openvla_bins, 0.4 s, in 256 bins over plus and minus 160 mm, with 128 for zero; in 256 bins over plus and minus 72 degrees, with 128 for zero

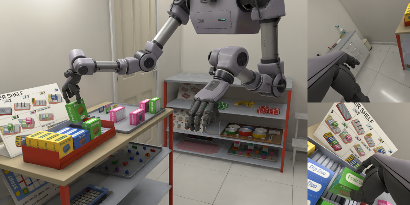R -385 -3 1409, 26 93 27, -82 7 56, 24, tips 15 19 124, 23 72 125, 5 45 63, -12 43 55, -28 41 51. L 162 62 924, 1 97 25, 83 -15 54, 96, tips 15 12 123, 26 -105 124, 5 -106 125, -16 -106 122, -40 -102 103. Base. Camera 558, -1 -97 -25

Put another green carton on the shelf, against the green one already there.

136 148 131 130 130 127 25 128 128 128 128 128 128 128 128 128 128 128 128 128 128 128 128 128 128 128 128 128 255 128 128 128 128 128 128 128 128 128 128 128 128 128 128 128 128 128 128
